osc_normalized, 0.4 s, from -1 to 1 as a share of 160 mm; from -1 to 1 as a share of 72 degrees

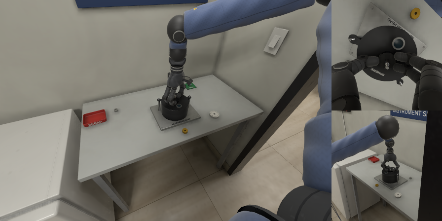R 698 -213 101, -1 0 -100, -62 78 0, 34, tips 0 -30 158, 15 27 160, -15 27 160. Base. Head -13 43. Camera 137 -25 569, 71 -17 -68, -23 -97 0

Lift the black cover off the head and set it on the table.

[0.003, 0.001, 0.147, 0.000, 0.000, 0.000, 0.75, 0.000, 0.015, -0.011, 0.000, -0.015, -0.010, 0.000, -0.008, -0.004, 0.000, 0.000, 0.000, 0.000, 0.000]
